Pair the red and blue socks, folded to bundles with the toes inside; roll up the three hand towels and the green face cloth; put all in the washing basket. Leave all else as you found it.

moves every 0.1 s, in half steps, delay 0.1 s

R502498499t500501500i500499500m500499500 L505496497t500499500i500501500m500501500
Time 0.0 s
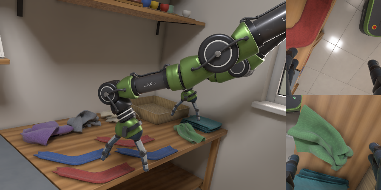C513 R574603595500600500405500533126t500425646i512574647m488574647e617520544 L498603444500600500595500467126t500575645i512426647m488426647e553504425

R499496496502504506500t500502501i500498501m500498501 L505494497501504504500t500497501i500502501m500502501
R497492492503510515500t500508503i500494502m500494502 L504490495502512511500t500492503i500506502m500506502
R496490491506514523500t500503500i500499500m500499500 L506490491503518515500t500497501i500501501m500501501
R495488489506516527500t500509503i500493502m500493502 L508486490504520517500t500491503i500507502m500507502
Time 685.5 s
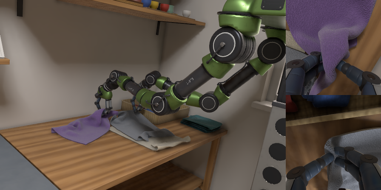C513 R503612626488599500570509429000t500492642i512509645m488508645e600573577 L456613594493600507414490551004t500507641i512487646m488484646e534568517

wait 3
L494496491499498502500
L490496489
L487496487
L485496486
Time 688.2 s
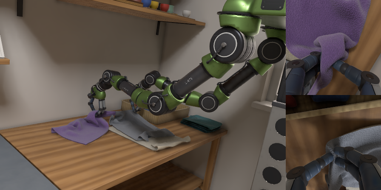C513 R502612624486599500570509430000t500492643i512509646m488509645e599573576 L448612587494600507414491550003t500504640i512487646m488482647e530567515

hold
Rm500483492 L498496496t500487493
hold
hold
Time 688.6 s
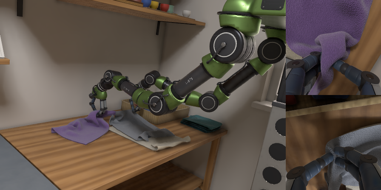C513 R501612624486599499571510430000t500492643i512509646m488509645e599573576 L450612588494600507414491550002t500504640i512487646m488484647e531567515

R510506506499502497500 L499500497498498503500
R512514508 L503506502496498502500
R512518508498502496500 L507512507494498501500
R512520508496502495500 L507516507
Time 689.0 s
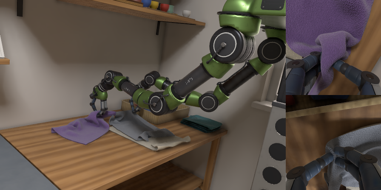C513 R501613624486599499570509429000t500492643i512509646m488509645e599573576 L451613589493600506414491550002t500504640i512487646m488484647e532567516

R509522508 L506520506496500500500
R510526506495500497500 L505524503495500497500
R508528505 L502526501494500494500
R508528505497500498500 L502528501494498494500
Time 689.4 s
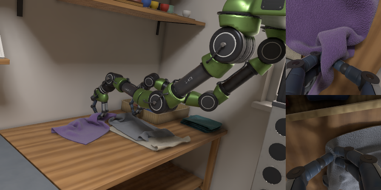C513 R502617625488599496570505429000t500492643i512509646m488509645e599573577 L452617590495600503414494550002t500504640i512487646m488484647e532566517

R508528505496500500500 L500530500494498494500
R508526505496500500500 L500528500495500497500
R508520503 L501520498497500498500
R506510502498500499500 L499508497
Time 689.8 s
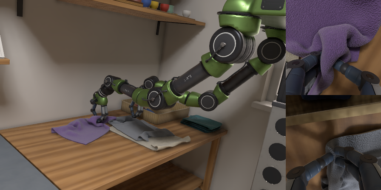C513 R502622625488599493570503429000t500492643i512509646m488509645e599572578 L452623591498600500413498550002t500504640i512487646m488484647e530563520

hold
hold
hold
L503498499
hold
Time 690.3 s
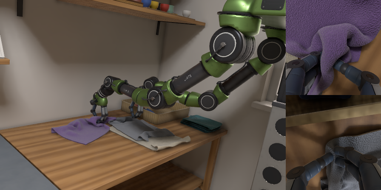C513 R502622625488599492570503429000t500492643i512509646m488509645e599572578 L452623591498600500413499550002t500504640i512487646m488484647e529563520

hold
Li500519491
R506500502
Lm500521491
L499500494t500494497i500513494m500515494
L497500493t500506503i500502499m500505498
Lt500514505i500496500m500498500
Lt500514505i500495500m500498500
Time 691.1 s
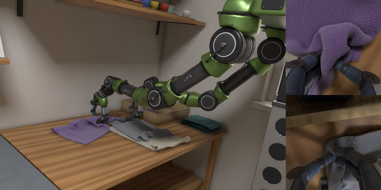C513 R502622625488599492570503429000t500492643i512509646m488509645e599572578 L453623591498600500413499550004t500506641i512486646m488484647e530563520

Lt500513504m500498500
Lt500512502i500494500m500496500
Lt500510502
Lt500507501i500497501
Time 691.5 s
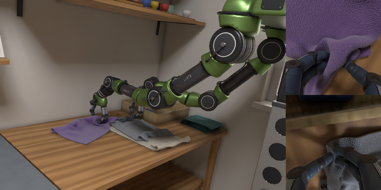C513 R502623625489599493570503429000t500492643i512509646m488509645e599572578 L452624590498600499413499550021t500520646i512482646m488482647e529563520

L503500499i500499500
Lt500506499i500497500m500496500
Lt500505499
hold
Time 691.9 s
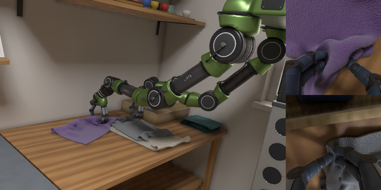C513 R503623625489599493570503429000t500492643i512509646m488509645e599572578 L452624591498600500413499550032t500528646i512478646m488478647e529563520

Lt500501500
Lt500497499i500502499m500503499
Lt500492498i500506499m500507498
Lt500488497i500509498m500510498
Lt500489497m500508498
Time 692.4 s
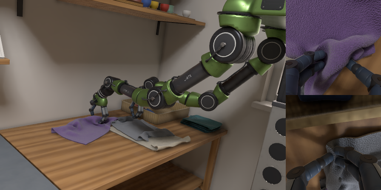C513 R503623625489599493570503429000t500492643i512509646m488509645e599572578 L452624591498600500413499550032t500527645i512478646m488478646e529563520

Lt500494499
L504498498t500501500i500499500m500499500
Lt500508503i500492502m500491502
Lt500511503i500488502m500488502
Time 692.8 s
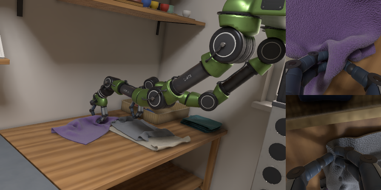C513 R503623625489599493570503429000t500492643i512509646m488509645e599572578 L452624591498600500413499550016t500518642i512484644m488485644e529563520

L503498499t500510503m500490502
Lt500508502
hold
Lt500504500
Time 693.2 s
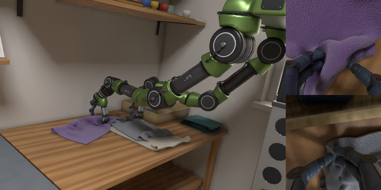C513 R503623625489599493570503429000t500492643i512509646m488509645e599572578 L453624590498600499413499550037t500528646i512474646m488474647e530563520

Lt500506500i500496501m500496500
Lt500505499i500496500
L503498499
hold
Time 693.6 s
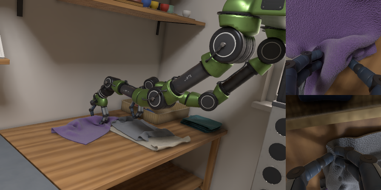C513 R503623625489599493570503429000t500492643i512509646m488509645e599572578 L453624591498600499413499550045t500533646i512471647m488471647e530563520

Lt500504500i500496500m500496500
L503496499
L504490498t500506500i500494500m500494500
L506480499503504502500t500505500i500495500m500495500
L507472497506506506500t500505500i500494500m500494500
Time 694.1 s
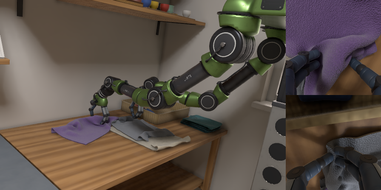C513 R503623625489599493570503429000t500492643i512509646m488509645e599572578 L453624591498600499413499550054t500538645i512467646m488467647e530563520

L509464496507508507500i500494500m500494500
Ri500483492 L511460498507508507500t500503500i500494500m500494500
L513460501507508507500t500503500i500494500m500494500
L518464505507508507500t500503500i500495500m500495500
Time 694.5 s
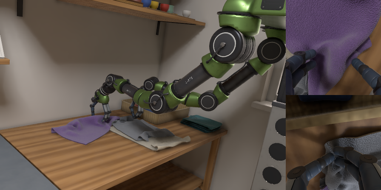C513 R503623625489599493570503429000t500493642i512508645m488508645e599572578 L454618591495600504416494553067t500544645i512459647m488459647e532567517

L529472514507508504500t500504500i500495500m500495500
L540480523506510502500t500504500i500495500m500495500
L549486531506510499500t500504500i500496500m500496500
L556490535506512499500t500504500i500495500m500495500
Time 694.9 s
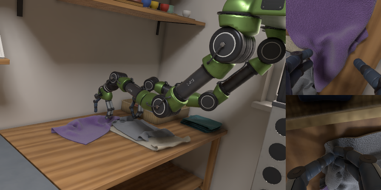C513 R503623625489599493570503429000t500493642i512508645m488508645e599572578 L457613592492599507418489556076t500547645i512454647m488454647e536570515

L559492538506512499500t500504500
L559492538506512499500t500505500i500495500m500495500
L561492539506512499500
L556492535506510499500
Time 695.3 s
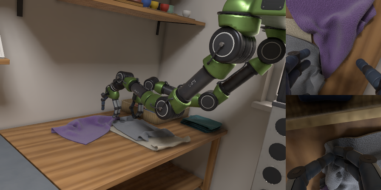C513 R503623625489599493570503429000t500493642i512508645m488508645e599572578 L467612599493599512423487562087t500553646i512449647m488448647e540572516

L539496525
hold
hold
hold
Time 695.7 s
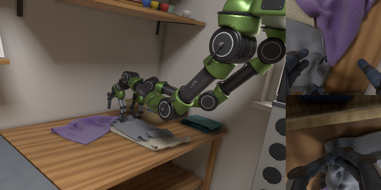C513 R503623625489599493570503429000t500493642i512508645m488508645e599572578 L474611604494599514425486565091t500555646i512446647m488446647e543573517

hold
hold
Rt500518490i500485492 L488494492499498502500t500499500i500501500
Rt500511494i500491495m500490495 L475492487498494503500t500496500i500503500m500502500
R501498498501500498500t500496501i500503500m500503500 L465490480495490504500t500498500i500502500
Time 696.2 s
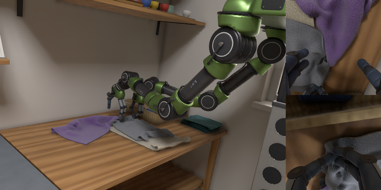C513 R503623625489599493570503429000t500493642i512508645m488508645e599572578 L473611604494599514425486565091t500554646i512447647m488446647e542573517

Rt500491503i500507501m500507501 L463490479495490504500t500495500i500504500m500503500
R502494497t500482503i500515501m500515501 L462492478495488504500t500499500i500502500
R502490497t500489503i500509502m500509502 L459492479497490505500t500496500i500503500m500502500
R503482495501504498500t500490501i500510501m500510501 L457494478498490503500t500490500i500508500m500507500
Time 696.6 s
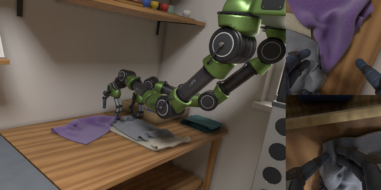C513 R503622625489599493570503429019t500481645i512517646m488517646e599572578 L466610600491599511421486560084t500551646i512450647m488449647e540571517

R505474492502508497500t500496500i500504500m500505500 L455496478499490502500t500497500i500503500m500504500
R505464489503508495500t500496500i500505500m500505500 L451502476500490500500t500496500i500504500m500503500
R505460489505510496500t500497500m500503500 L450502475500490500500t500501500i500501500m500502500
R506460487505510496500t500497500i500503500m500503500 L451502476500490500500t500501500
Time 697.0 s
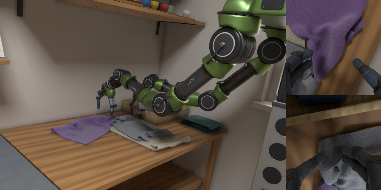C513 R503618624491599495568502426032t500475646i512524647m488524647e598572577 L458610597490599509418486556074t500545646i512455647m488453647e536569518

R507464481503510495500t500497500i500503500m500503500 L455502478500490500500t500501500m500502500
R512476467502516494500 L466504483
R514486456502524494500t500498500i500502500m500502500 L475504487500496500500m500499500
R517498444502530494500 L482506491499498497500t500496500i500503500m500502500
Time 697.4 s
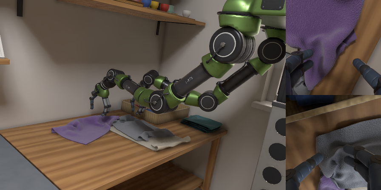C513 R504613620494600497561502421038t500472646i512527647m488527647e598572575 L450611593490599509415487551074t500546646i512455647m488455647e532566518

R518504438502532494500t500498500i500502500m500502500 L487506494t500498500i500502500
R517506435502532494500 L489506495498498499500t500496500i500503500m500503500
R519508436502532494500t500498500i500502500m500502500 L492506495498498499500t500499500i500501500
R519508436502532494500t500499500 L492506495t500501500
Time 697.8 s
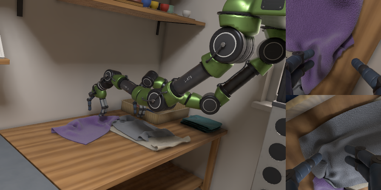C513 R507613611496600499548501412041t500470646i512529647m488529647e598574570 L448612593491599508415488551069t500543646i512457647m488456647e530565518

R518508438502530494500 L492506495498498499500t500501500
R514504456500520496500
hold
L501498498500500500500
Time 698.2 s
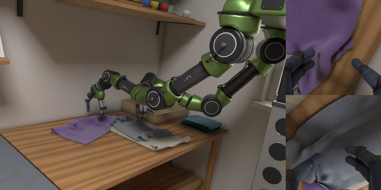C513 R509615601499600500532500405043t500469646i512530647m488530647e599575565 L446613592492599507414489550069t500543646i512458647m488457647e528563518

hold
hold
R501508498 L508510498498500496500
R499518497 L515520495496500495500
R498526496499500497500 L518528495494500494500
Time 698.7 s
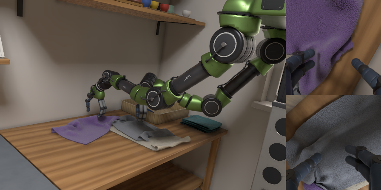C513 R510615600500600500531500405043t500469646i512530647m488530647e598575565 L446614592492599507414490550069t500543646i512458647m488457647e528563519

R499526497 L518530495494500494500
R499526497 L515530495494500494500
R501524498 L512528496496500495500
R501524498 L509528496496500495500
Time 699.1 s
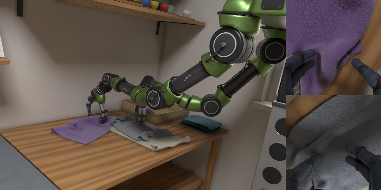C513 R509620600501600500531499405043t500469646i512530647m488530647e598575564 L449619591496600503414495550069t500543646i512458647m488457647e528563519

R503520499 L507526497496500495500
R503514499 L504516498
hold
hold
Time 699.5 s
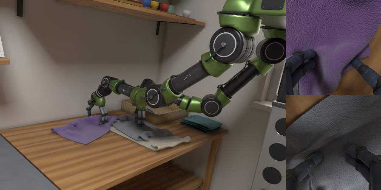C513 R509624600501600500531499405043t500469646i512530647m488530647e598575564 L450624590499600501414499550069t500543646i512458647m488457647e527561520

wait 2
L503498499
R503500499 L503500499
R503502499 L503502499
Rt500503499i500498499m500498499 L503502499t500497500i500502500m500502500
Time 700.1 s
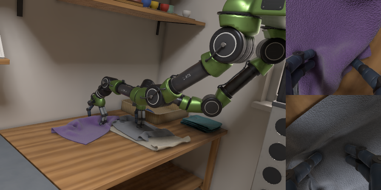C513 R509624600501600500531499405043t500469646i512530647m488530647e598575564 L450624590499600501414499550069t500543646i512458647m488457647e527561520

R503502499t500506499i500495499m500495499 L503504499t500491499i500507499m500507499
R503502499t500508498i500494499m500494499 L503504499t500485498i500512499m500511499
R503502499 L503504499t500485498i500512499m500512499
R503502499t500504500i500497500 L503504499
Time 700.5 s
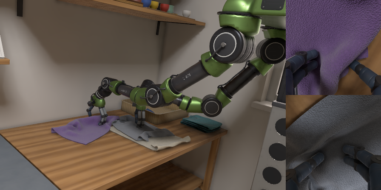C513 R509625600501600500531499405033t500475644i512525646m488525646e598575564 L450625590499600501414499550050t500533644i512466646m488465646e527561520

R503502499t500501500 L503504499i500506500m500506500
R503502499t500500501 L503504499t500498501m500504500
Rm500499501 L504506498t500500501
R501504498t500499501m500500501
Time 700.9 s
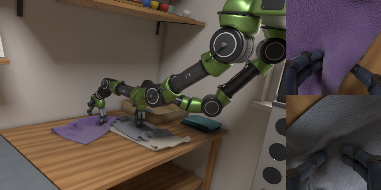C513 R509625600501600500531499405030t500477644i512524646m488524646e598575564 L450626591499600501414499550037t500526644i512472646m488472646e527561520

hold
L501504498t500501501i500501501
Li500500501m500500501
Lt500502501i500499501m500499501
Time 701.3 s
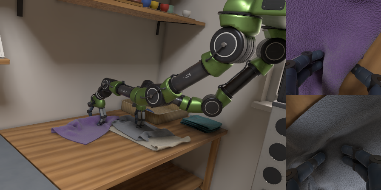C513 R509625600501600500531500405030t500476645i512523646m488524646e598575564 L450626590499600501414498550037t500527645i512473646m488473646e527560520

R502504501t500498500i500502500m500501500 Lt500506501i500496501m500496501
Rt500497501i500503501m500502500 Lt500511501i500492500m500492500
Rt500496501m500503500 Lt500511500i500490500m500491500
Ri500503501 Lt500510500i500490500m500491500
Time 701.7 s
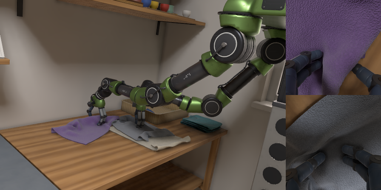C513 R509625600501600500531500405032t500476645i512525646m488524646e598575564 L450626591499600501414498550046t500532645i512469647m488469647e527560521

Rt500495501m500503500 Lt500508500i500492500m500492500
Rt500495501i500503500 Lt500506500i500494500
R503504499t500495501 Lt500505500m500495500
Rt500501500i500498500m500499500 Lt500498500i500502500m500502500
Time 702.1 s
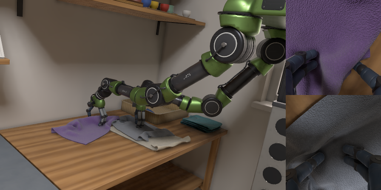C513 R509625600501600500531500405035t500474645i512526647m488526646e598575564 L449626591499600501414498550060t500539645i512462646m488462646e527560521

R503504499500500500500t500505499i500495499m500496499 L504506498t500489499i500509499m500509499
Rt500509498i500492499m500493499 Lt500480496i500515498m500516498
Lt500476494i500518497m500518497
Rt500509498i500493499m500493499 Lt500481495i500516497m500516497
Rt500505499 Lt500492499i500509499m500509499
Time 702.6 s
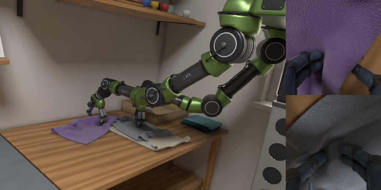C513 R509625600501600500531500405024t500480644i512521646m488522645e598575564 L450626591499600501414498550032t500523642i512474644m488474645e527560521

Rt500502500i500497499m500497500 L504502498t500500502i500504501m500504501
Rt500499501i500499500m500499500 Lt500503504i500500502m500500502
Rt500498502i500500501m500501501 L503504499t500504503i500499502m500499502
R503504499t500498502i500501501
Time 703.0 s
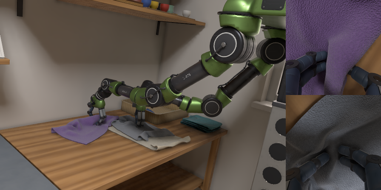C513 R509625600501600500531500405017t500484643i512518645m488519645e599575564 L450627590499600501414499550017t500516642i512481644m488482644e527560520

Lt500503502
Lt500504502i500499501
Rt500498501 Lt500504502i500498501m500498501
Rt500496501i500502501m500502501 L504504498t500507502i500494502m500494502
Rt500494501i500504501m500503501 Lt500511502i500490502m500490502
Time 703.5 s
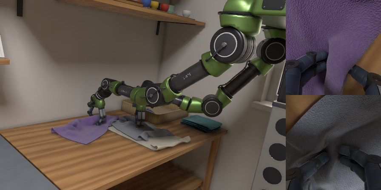C513 R509625599500600500531500405018t500483644i512518646m488519646e598575564 L450626591499600501414498550020t500518644i512481645m488482645e527560521

Lt500512501i500490501m500489501
Rt500494502i500504501 Lt500511501i500490501m500489501
Rt500494502i500504501m500503501 Lt500509500i500491500m500491500
Rt500494502 Lt500506501m500492501
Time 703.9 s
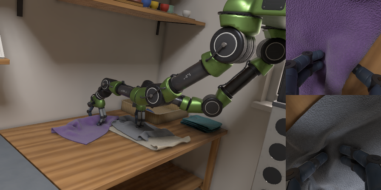C513 R509625600500600500531500405023t500480645i512520646m488521646e598575564 L450626591499600501414498550040t500530645i512473646m488472646e527560521

Rt500494501i500504500 Lt500505501i500494501
Rt500498501i500501500m500500501 Lt500498500i500501500m500501500
R502504501i500499500m500499500 L504506498t500488498i500509499m500509499
Rt500501500i500498500m500498500 Lt500479494i500517497m500516497
Rt500505498i500495499m500495498 L504504498t500476492i500519495m500519495
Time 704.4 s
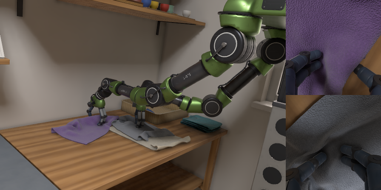C513 R509625600500600500531500405026t500478645i512522646m488521647e598575564 L450626591499600501414498550043t500530645i512471646m488471646e527560521

Rt500509497i500492498m500492498 Lt500481493i500517495m500517495
Rt500511496i500491497m500491497 Lt500492499i500509499m500509499
Rt500509497i500493498m500492498 L503502499t500499502i500503501m500503501
Rt500505499m500495499 Lt500502503i500501502m500500502
